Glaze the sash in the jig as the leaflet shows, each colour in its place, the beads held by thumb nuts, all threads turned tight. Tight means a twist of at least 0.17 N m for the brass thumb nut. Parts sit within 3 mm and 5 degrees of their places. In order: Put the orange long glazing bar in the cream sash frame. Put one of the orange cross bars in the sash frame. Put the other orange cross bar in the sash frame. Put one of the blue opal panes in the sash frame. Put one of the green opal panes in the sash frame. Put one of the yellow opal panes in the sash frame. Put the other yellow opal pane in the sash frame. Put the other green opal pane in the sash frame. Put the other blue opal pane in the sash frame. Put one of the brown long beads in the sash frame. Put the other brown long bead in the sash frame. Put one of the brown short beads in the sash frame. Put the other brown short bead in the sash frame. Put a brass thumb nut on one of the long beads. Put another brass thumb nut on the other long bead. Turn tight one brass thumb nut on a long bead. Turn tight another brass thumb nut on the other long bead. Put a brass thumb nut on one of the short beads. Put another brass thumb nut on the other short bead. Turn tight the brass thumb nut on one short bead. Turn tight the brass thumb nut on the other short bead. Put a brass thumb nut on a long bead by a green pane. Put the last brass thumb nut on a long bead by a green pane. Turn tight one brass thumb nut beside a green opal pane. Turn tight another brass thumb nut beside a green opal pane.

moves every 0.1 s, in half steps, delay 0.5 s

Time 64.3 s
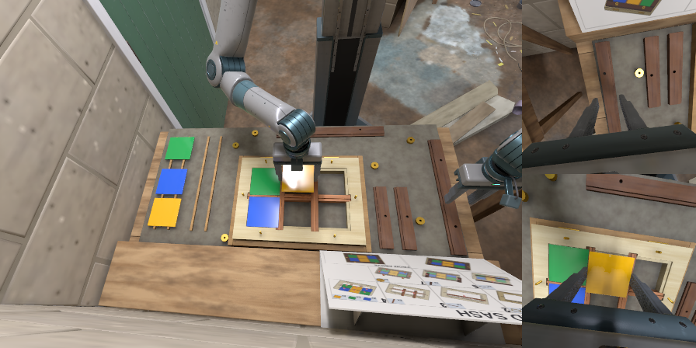C561 R500700348500600500600500491099e451644417 L611698321500600500401500510049e675602370

R499504502
R499512502
R499520502
R499524502
R499522502
R501518503
R499512502
R499508504
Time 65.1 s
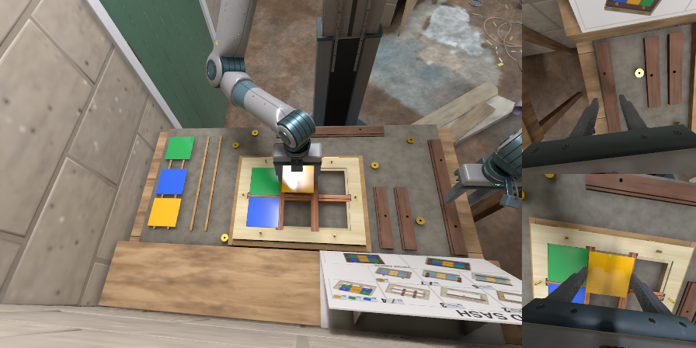C561 R500701348500600500600500491099e451644417 L611698321500600500401500510049e675602370

hold
hold
hold
hold
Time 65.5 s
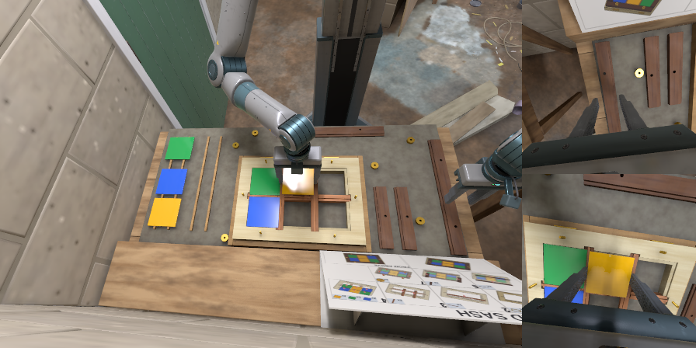C561 R500705348500600500600500491099e452645418 L611698321500600500401500510049e675602370

R499498502500498500500
hold
hold
R499498502500500500511
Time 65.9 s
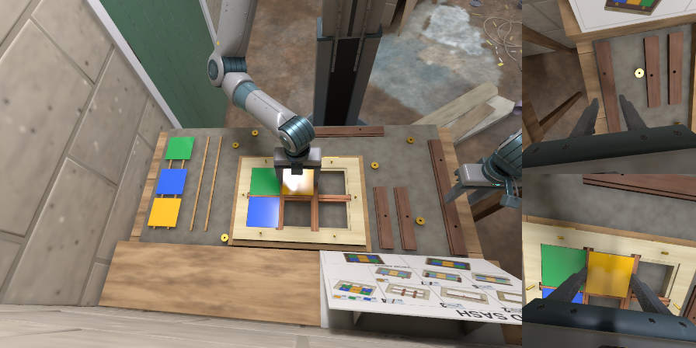C561 R500706348500600500600500491099e452645419 L611698321500600500401500510049e675602370

hold
hold
hold
hold
hold
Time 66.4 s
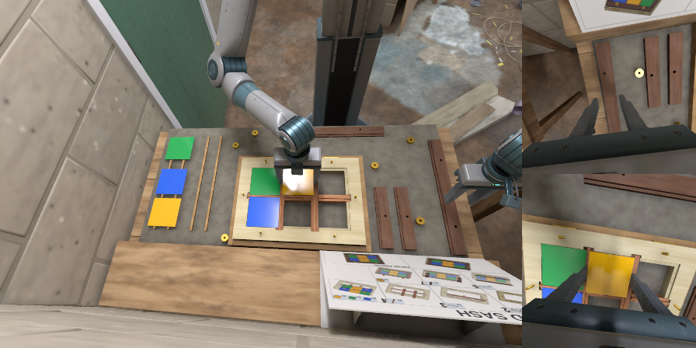C561 R500706348500600500600500491099e452645419 L611698321500600500401500510049e675602370

R499486502
R499474504
R493454502
R481446499
R455452494
R423468490
R386480485
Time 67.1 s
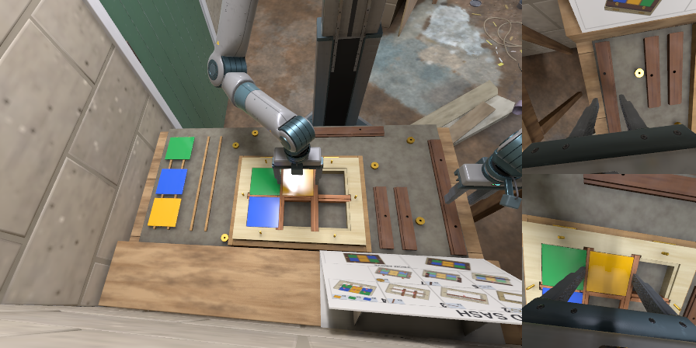C561 R500706348500600500600500491110e452645418 L611698321500600500401500510049e675602370

R358486479
R342488477
R336490476
R334492476
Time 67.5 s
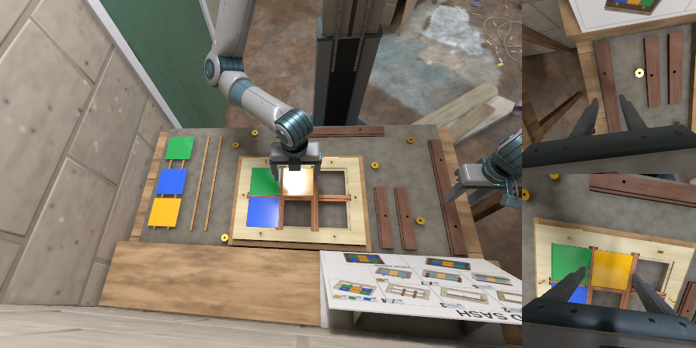C561 R497698348500600500600500491110e449643417 L611698321500600500401500510049e675602370

R334494476
R334496476
R334496476
R334498476
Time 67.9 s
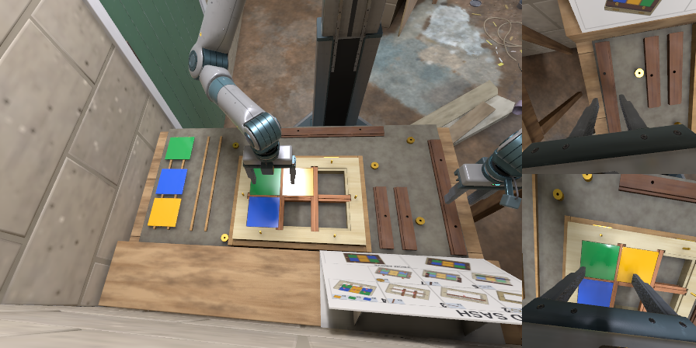C561 R477696345500600500600500491110e438637420 L611698321500600500401500510049e675602370

R332500475
R332504475
R334506476
R336508476
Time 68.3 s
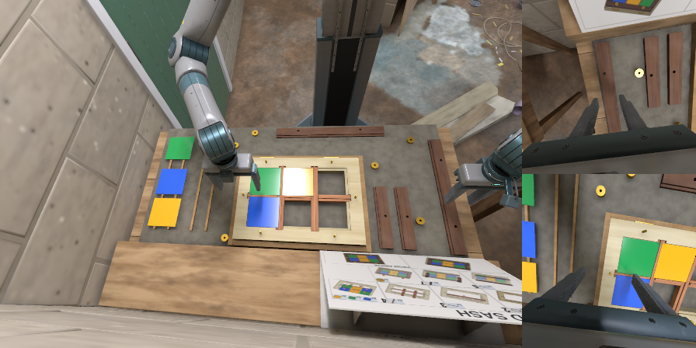C561 R450695341500600500600500491110e426629422 L611698321500600500401500510049e675602370

R340508476
R354508479
R379508482
R414504489
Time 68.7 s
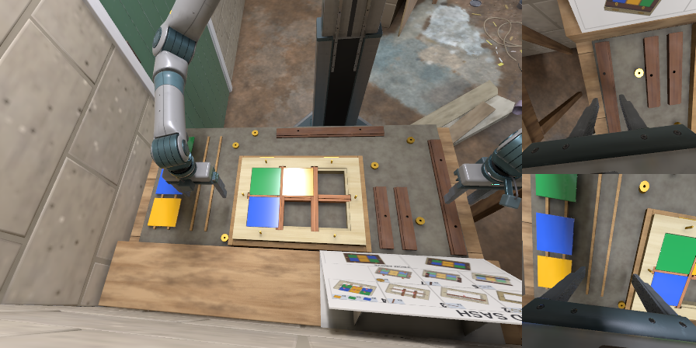C561 R423695336501600500600499491110e419621422 L611698321500600500401500510049e675602370

R449502494
hold
R494498500
hold
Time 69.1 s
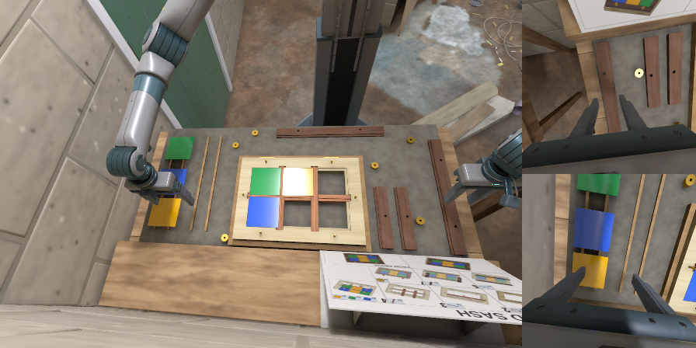C561 R396697332501600500600499491110e417615414 L611698321500600500401500510049e675602370

hold
hold
hold
hold
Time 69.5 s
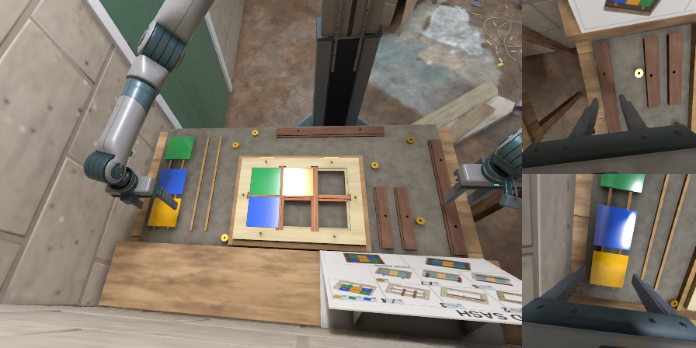C561 R385698331501600500600499491110e418611408 L611698321500600500401500510049e675602370

R503496503
hold
R503496503
hold
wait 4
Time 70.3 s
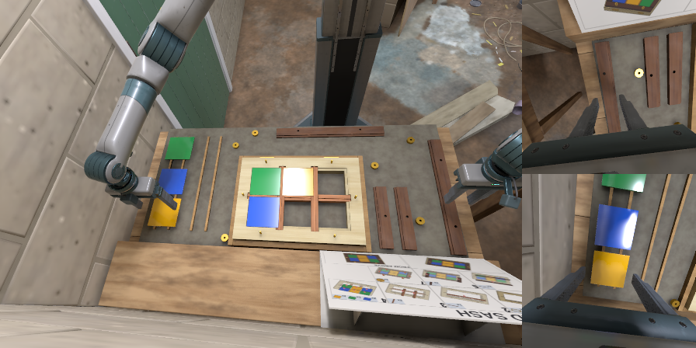C561 R385698331500600500600500491110e418611408 L611698321500600500401500510049e675602370

R503504499
R503514497500502500500
R506530496
R503542497
R503548499
R504546501
R503538503
R504526501
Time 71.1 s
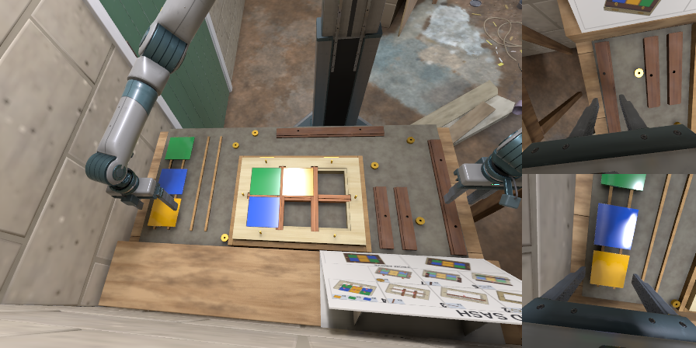C561 R385700330500600500600500491110e419612407 L611698321500600500401500510049e675602370

R501514503
R501506503
hold
hold
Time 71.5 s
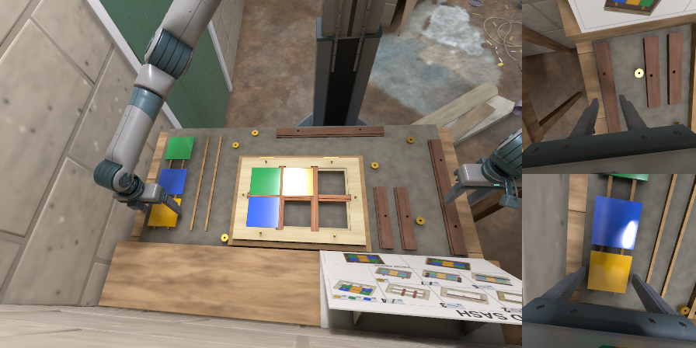C561 R385708330500600500600500490110e423613402 L611698321500600500401500510049e675602370

hold
R503498503500500500460
R503498503500500500460
R503498503500500500460
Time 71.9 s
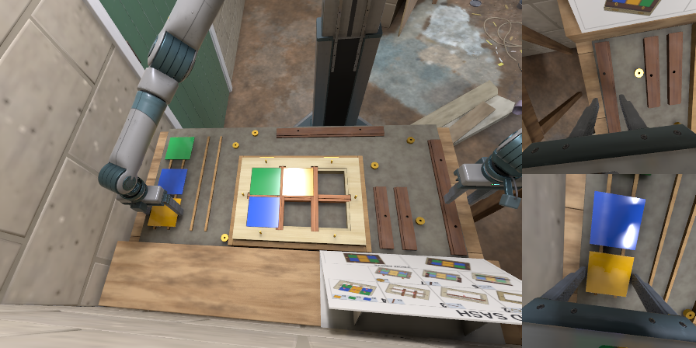C561 R385711330500600500600500490110e425613399 L611698321500600500401500510049e675602370

R503498503500500500490
R503498503500500500490
R503496503500500500490
hold
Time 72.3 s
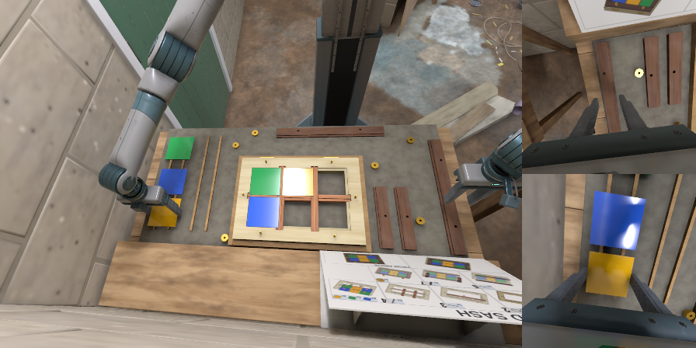C561 R385711330500600500600500490100e425613399 L611698321500600500401500510049e675602370

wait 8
R503486503
R503470503
R503442503
R507422505
R520422503
R544438502
R582460497e489510528
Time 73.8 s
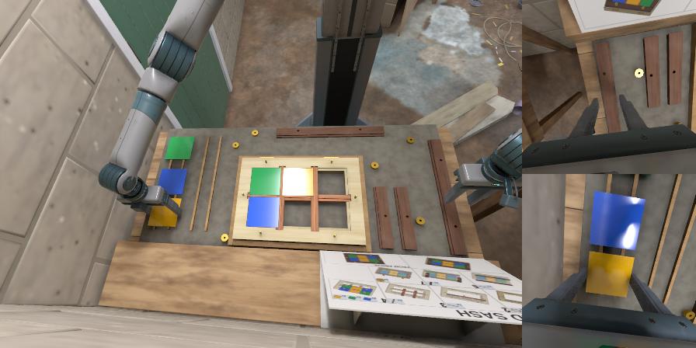C561 R385711330500600500600500490099e425613399 L611698321500600500401500510049e675602370

R617476495
R646484493
R666488492
R674490491
